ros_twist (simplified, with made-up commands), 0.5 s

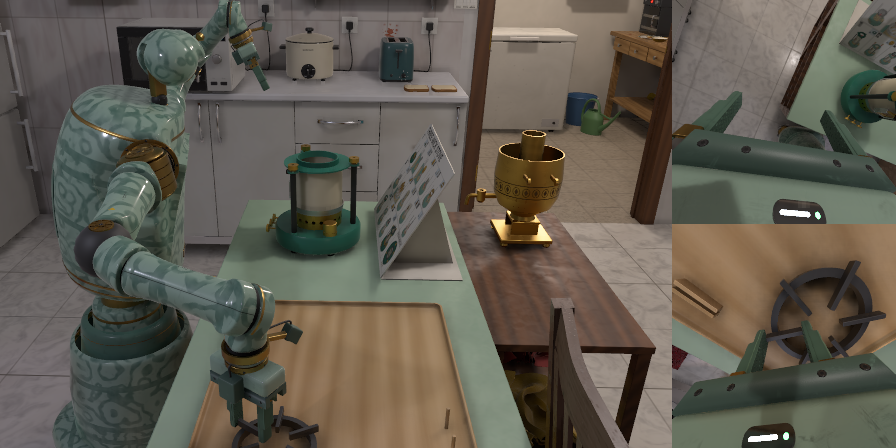R 289 -749 35, 0 1 -100, 69 -72 0, 48. L 415 341 346, 42 0 -91, -1 -100 0, 110. Base. Camera 272 -1500 705, 18 90 -41, 98 -19 1

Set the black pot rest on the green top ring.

right_twist: {linear: {x: 0.112, y: 0.120, z: 0.098}, angular: {x: -0.01, y: 0.00, z: 0.24}}
right_gripper: {position: 0.038}
left_twist: {linear: {x: 0.000, y: 0.000, z: 0.000}, angular: {x: 0.00, y: 0.00, z: 0.00}}
left_gripper: {position: 0.110}
cmd_vel: {linear: {x: 0.000, y: 0.000}, angular: {z: 0.000}}
